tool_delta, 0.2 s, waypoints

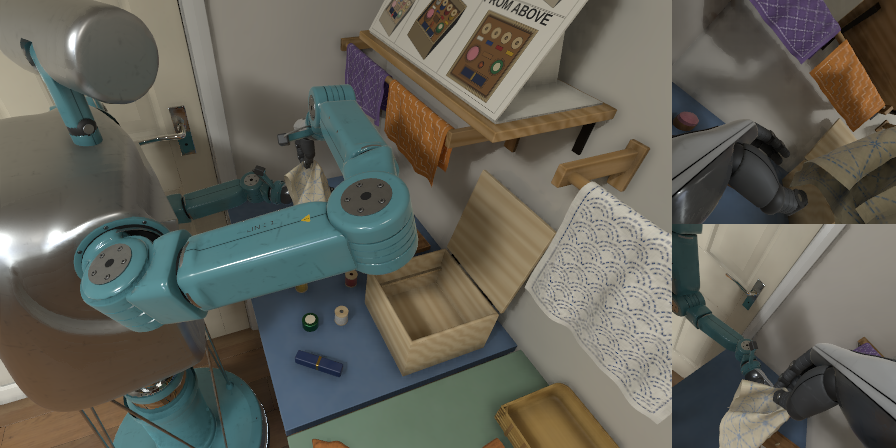R -55 477 730, -3 100 9, -31 -9 95, 0, tips 16 46 121, 21 57 125, 4 54 123. L -16 647 793, 58 0 -81, -81 0 -58, 50, tips 15 -14 125, 21 -79 125, 4 -79 125. Base. Camera 807, 1 67 75, 100 -2 0

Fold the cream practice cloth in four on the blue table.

R500500500t505527484i499477489m500492496 L501500509500500500498t500500500i500500500m500501500 B500500500
